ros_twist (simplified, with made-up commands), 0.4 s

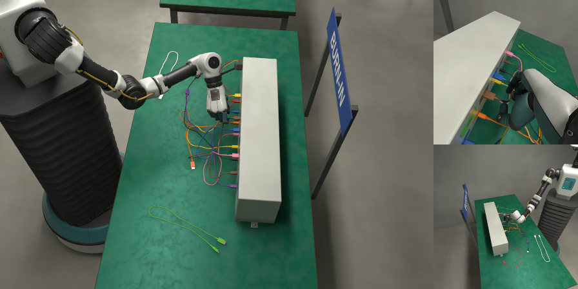R 472 -459 122, 25 -24 -94, -69 -73 0, 12, tips 17 28 107, 17 66 108, 7 43 74, -10 40 65, -22 39 59. Base. Camera -220 -1162 1344, 39 42 -82, 77 -64 3

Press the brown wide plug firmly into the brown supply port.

twist: {linear: {x: 0.011, y: -0.010, z: -0.012}, angular: {x: 0.03, y: 0.02, z: -0.07}}
gripper: {position: 0.012}
thumb: {thumb_x: 0.000, thumb_y: 0.000, thumb_z: 0.000}
index: {index_x: 0.000, index_y: 0.000, index_z: 0.000}
middle: {middle_x: 0.000, middle_y: 0.000, middle_z: 0.000}
ring: {ring_x: 0.000, ring_y: 0.000, ring_z: 0.000}
little: {little_x: 0.000, little_y: 0.000, little_z: 0.000}
cmd_vel: {linear: {x: 0.000, y: 0.000}, angular: {z: 0.000}}
